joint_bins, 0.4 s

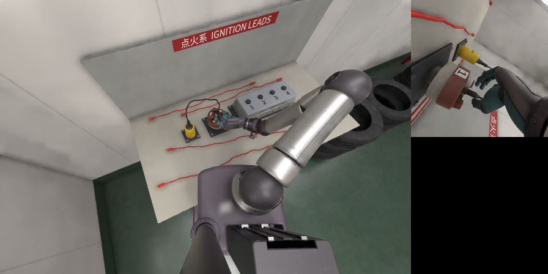R joints 45 69 20 112 -110 -66 -78, 466 64 133, 82 55 -15, -56 83 1, 30, tips 15 24 124, 24 69 125, 6 69 125, -10 41 60, -22 40 55. Torso joints 822. Base. Camera 4 151 836, 43 -1 -90, -2 -100 0

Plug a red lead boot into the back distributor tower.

126 45 119 164 119 127 193 75 128 128 128 127 128 128 128 127 128 128 129 128 128 127 130 128 128 128 128
